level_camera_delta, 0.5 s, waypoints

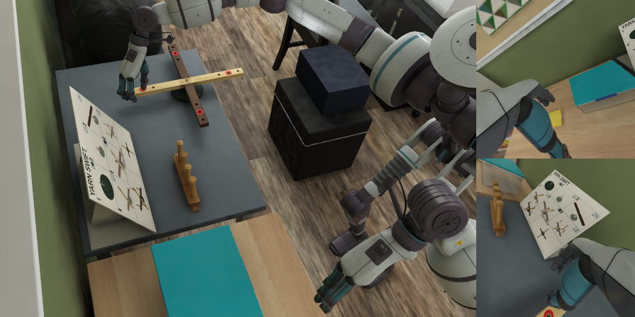R -274 1105 1152, 3 100 2, -50 3 -86, 46, tips 22 24 153, 34 91 155, 9 91 154. L 297 865 366, 0 100 0, 82 0 57, 119, tips 22 14 152, 30 -130 154, 6 -130 154. Base. Camera 1210, 6 78 62, 100 -8 0

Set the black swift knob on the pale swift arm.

R412526428501571504501t499500500i500500500m500500500 L500500500 B500500500
